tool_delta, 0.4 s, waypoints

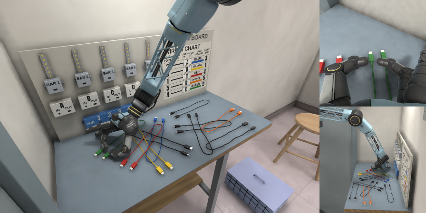R -226 486 469, -57 63 -52, -75 -15 65, 20, tips 0 -23 158, 30 125 157, 0 20 160, -30 124 157. Camera 505, -2 51 86, 100 3 0

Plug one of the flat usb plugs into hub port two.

R492499507500500500501t500500500i500500500m500501500r500500500
